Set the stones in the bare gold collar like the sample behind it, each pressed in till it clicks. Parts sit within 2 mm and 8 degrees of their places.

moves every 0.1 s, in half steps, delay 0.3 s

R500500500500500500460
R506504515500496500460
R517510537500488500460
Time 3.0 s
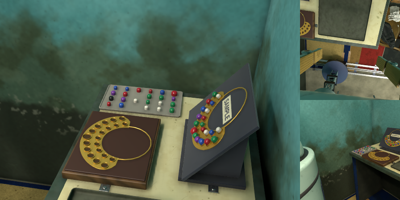C534 R442572327500600500485500401176e375396361

R530518562500482500500
R541524584500482500460
R545526598500482500460
R548526601502482499460
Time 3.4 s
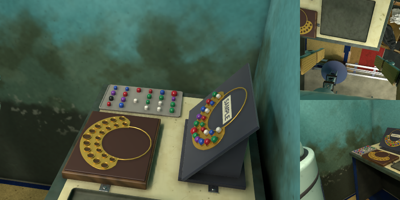C534 R445574333500600500490500400159e377397362

R547528599501482498460
R546530597503482497460
R547530599504482499460
R547530599504482499460
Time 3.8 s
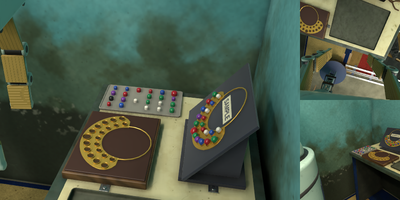C534 R455579353499600499504499400117e386400372

R547532599503482497460
R546532597503482497460
R546532597503482497467
R548536596503482497500
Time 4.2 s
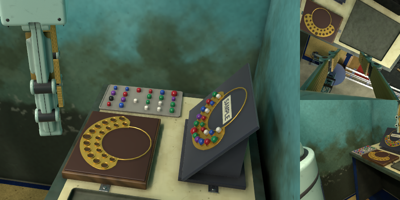C534 R463585371499600499516499401067e396405384

R546536597503482497500
R546536597503482497500
R546538597504482499500
R546538595503482497500
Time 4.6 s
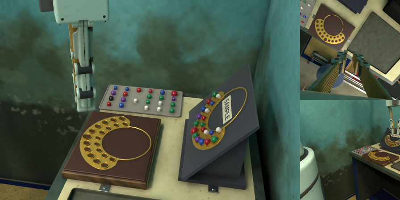C534 R474593394499600498530499405020e405412396

R546542595503482497500
R544542596503482497500
R547544593503482497500
R547548591503482497500
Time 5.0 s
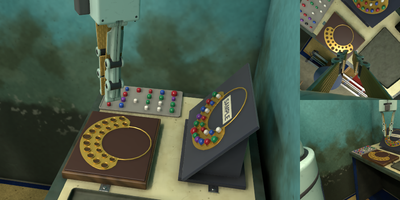C534 R484602415499600498543499410020e414421408

R545550591503482497500
R545552591503482497500
R544554589503482497500
R544558587503482497500
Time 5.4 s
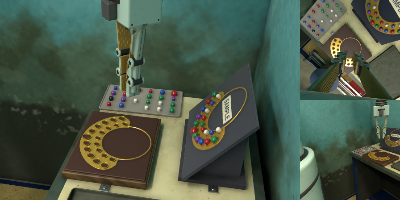C534 R493610432499600498553499415020e422432421

R541564586503482497500
R540566582503482495500
R538572576503482495500
R537578573503482497500
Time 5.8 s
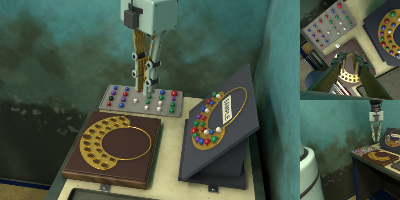C534 R502621451498600499564500423020e430446434

R532574560503484497500
R522560541505488495500
R513534523505492495500
hold
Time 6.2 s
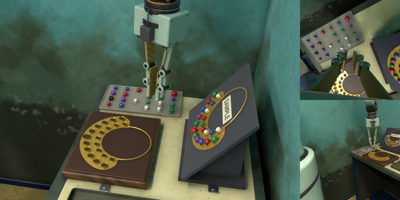C534 R511639470498600498575501434020e436464445

R502502499
hold
hold
R502508499
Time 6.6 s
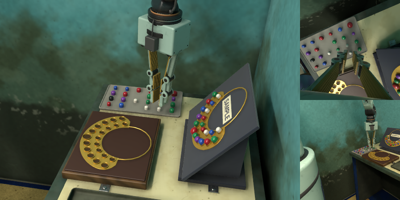C534 R513645474499600499578500437020e439473449

R503520497
R503528497
R502524499
R500516500
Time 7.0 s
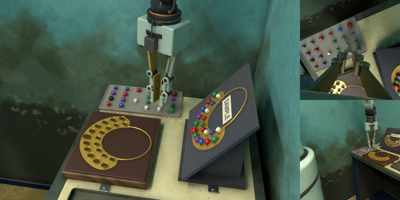C534 R513646474500600500578500437020e439472449

R500514500
hold
R500502500
R500500500500500500480
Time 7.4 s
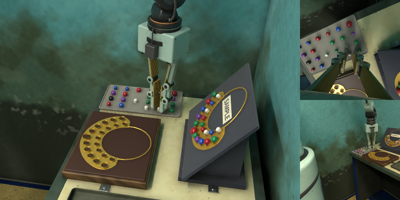C534 R513651474500600500578500437020e440476449

hold
hold
hold
hold
hold
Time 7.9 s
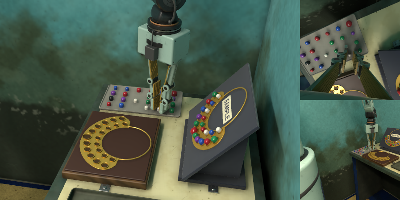C534 R513652474500600500578500437020e441477449

hold
hold
R500470500
R497444497
R487434475500498500500
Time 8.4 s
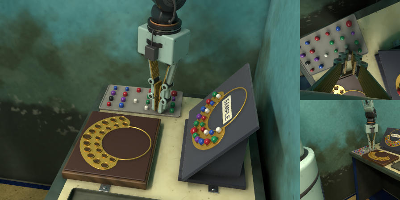C534 R513651474500600500578500437010e441477449

R475454449500496500500
R463472423501494502500
R456484411499494502500
R457496406499496504500
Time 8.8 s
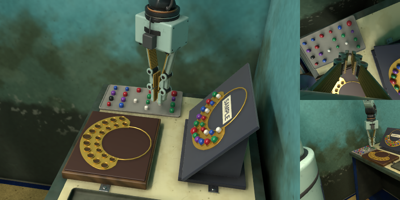C534 R512642472501600500578499438010e438469447

R455500407497496505500
R454500405497494503500
R454502405497494503500
R454500405499494502500
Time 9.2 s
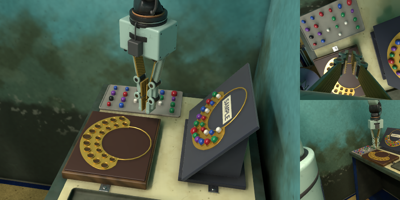C534 R504638454502600501581499441010e436458436

R454502405499494502500
R454502405
R457506408497496503500
R464512425497494503500
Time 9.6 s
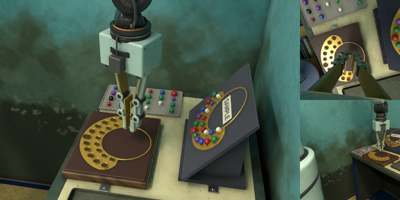C534 R492639432501600501583500445010e435451423

R475514449
R488510474
hold
hold
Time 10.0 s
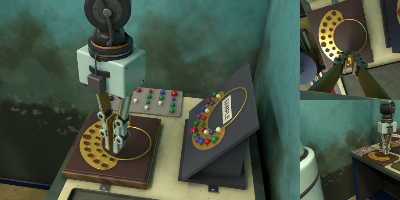C534 R485640415501600501585500447010e434448410

hold
R499512502
R498522501
R500524500
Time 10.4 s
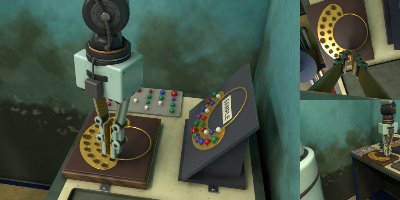C534 R483641412500600500585500448010e435449409

R500516500
R500514500
R500516500
R500516500
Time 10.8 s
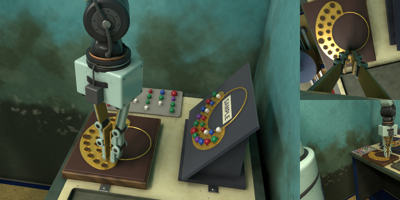C534 R483645412500600500585500448010e436451409

hold
hold
R500508500500500500510
R500502500500500500506
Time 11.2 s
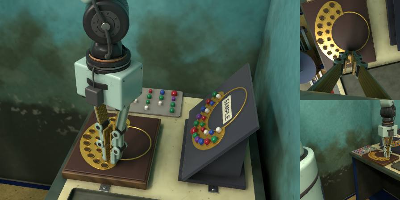C534 R483646412500600500585500448010e437452409

hold
hold
R500500500
R500496500
R500480500
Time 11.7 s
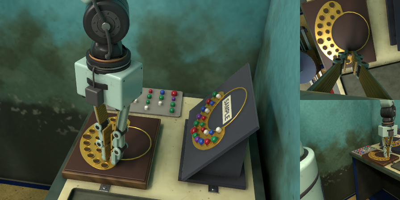C534 R483646412500600500585500448016e437452409

R502464506500500500506
R510462535500498500500
R519474567500496500500
R526490590499494502500
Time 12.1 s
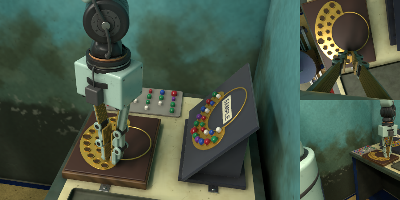C534 R483644412500600500585500448016e436451409

R529496602
R530500606500496500500
R528500606501494498500
R528498606
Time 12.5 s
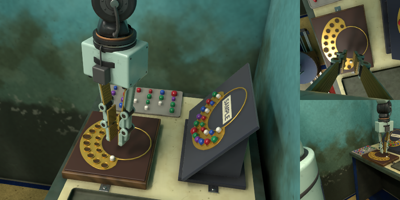C534 R486638422500600500586500449022e434448418

R530500606504496499500
R530502606504494499500
R530502606502494499500
R531500608501496498500
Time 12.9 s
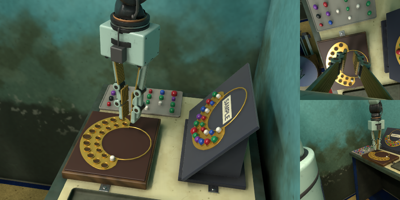C534 R492638444500600499588500453022e433453433

R530502606503496497500
R527516601503494497500
R527532594
R520544571504496499500
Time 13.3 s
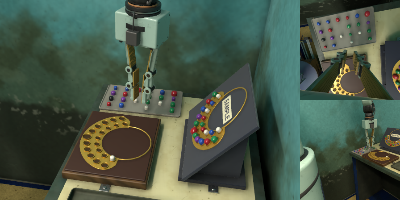C534 R500638470499600499590500456022e433459448

R512542542
R507526517503498497500
hold
hold
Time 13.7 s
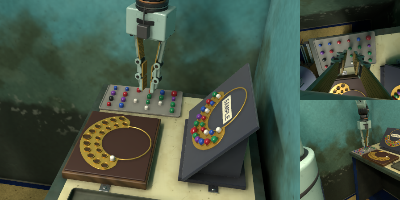C534 R505642488499600499591500459022e434470459

hold
hold
hold
R498512501
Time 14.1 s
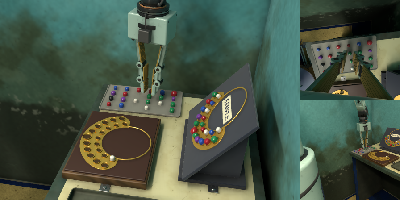C534 R506647491500600499592500460022e435474461

R498524501
R500526500
R500514500
R499506498
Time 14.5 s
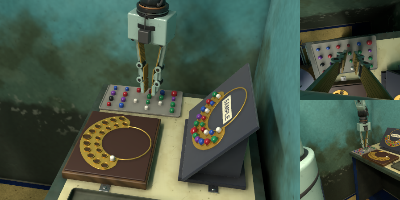C534 R506648491500600500591500460022e435474461

hold
hold
R500500500500500500478
hold
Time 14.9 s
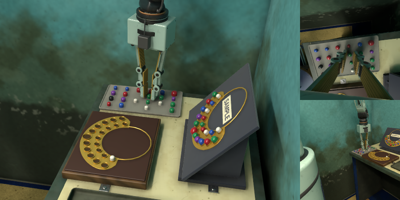C534 R506651491500600500592500460022e436476461

hold
hold
R500496500
R500470500
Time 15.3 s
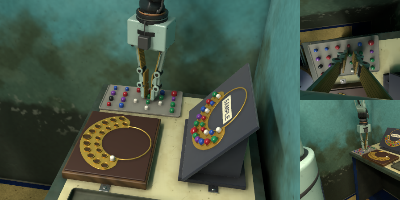C534 R506651491500600500591500460014e436476461

R499444496
R490438472
R480452439
R472472410
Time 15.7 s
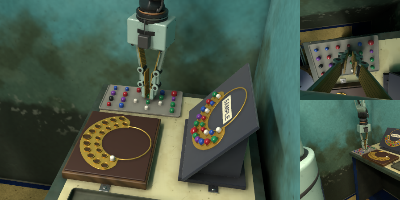C534 R506651491500600500592500460013e435475461

R468484395
R467496391
R466500389
R466500387
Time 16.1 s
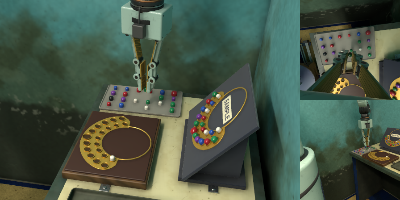C534 R502639480501600500592499460013e432462453

R466502389
R466500389
R466500389
R466500389
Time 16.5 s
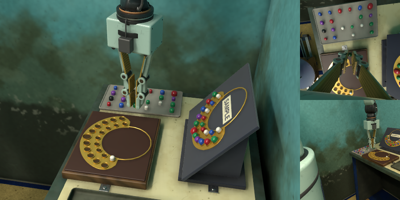C534 R494638456501600501592499460013e433454438

R466500389
R466504389
R468506395
R473510414
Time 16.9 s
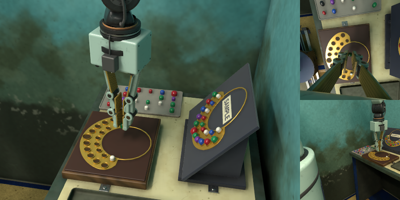C534 R488638436501600501592500460013e433448423

R482514438
R491512469
hold
hold
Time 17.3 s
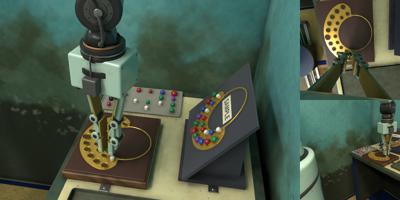C534 R480639411501600501592500460013e433446407

hold
R500510500
R498520499
R499524498
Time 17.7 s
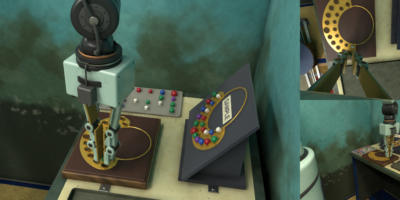C534 R479641407500600500591500460013e434447405

R499518498
R500516500
R500516500
R500516500
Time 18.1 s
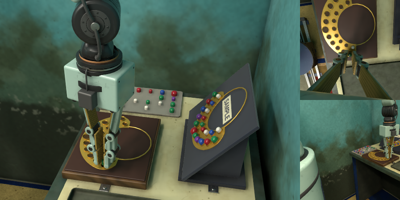C534 R479644407500600500592500460013e436450405

hold
hold
R500508500500500500510
R500502500500500500506
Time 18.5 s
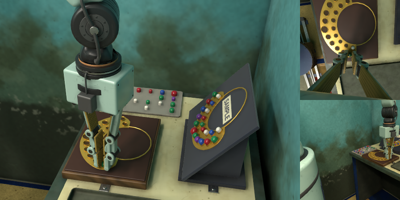C534 R479645407500600500592500460013e436451405

R500500500
R500496500
R500480500
R500462506500500500503
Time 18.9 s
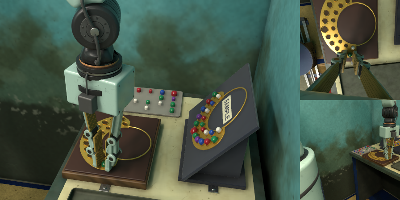C534 R479646407500600500592500460020e436451405

R506462536
R514476571
R522488598
R521494609
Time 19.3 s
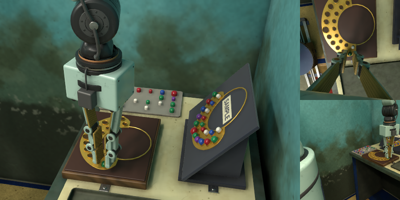C534 R479642407500600500591500460019e434448405

R522498614
R522500614
R522500612
R522502612
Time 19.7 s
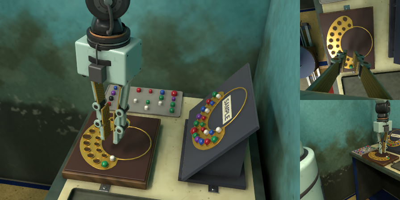C534 R483638426500600500591500460022e433447419

R522502612
R522500614
R522500612
R522502612
